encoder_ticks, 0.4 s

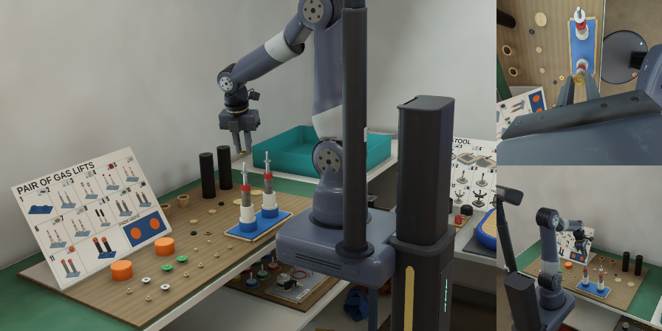R joints -2 11 106 -14 60 83, 398 -35 1104, 6 -21 -98, -96 -27 0, 22. Torso joints 586. Base. Camera -616 1249 1589, 58 -75 -31, -80 -60 -6
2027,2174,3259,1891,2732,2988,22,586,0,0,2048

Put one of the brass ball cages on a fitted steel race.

2026,2207,3282,1883,2678,3004,0,586,0,0,2048
